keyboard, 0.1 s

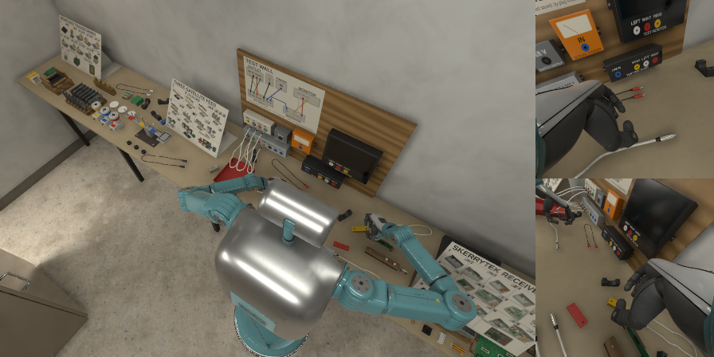R 433 1237 528, -26 97 1, 3 0 100, 10, tips 18 29 106, 18 65 108, 6 43 74. L 76 1347 768, 39 89 -22, -55 3 -84, 10, tips 17 -29 106, 17 -65 108, 7 -43 74. Base. Camera 1418, 0 84 54, 100 -1 0

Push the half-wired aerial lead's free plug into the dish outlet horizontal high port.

R> x1 L> d3 f7 s7 e3
